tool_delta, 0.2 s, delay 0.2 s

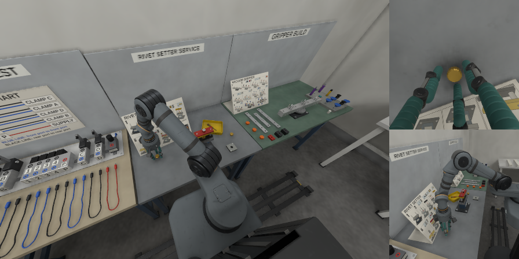R -260 798 454, 0 100 0, -68 0 -73, 43. Camera 823, 0 75 66, 100 0 0

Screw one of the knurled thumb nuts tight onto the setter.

R500500506500500500500
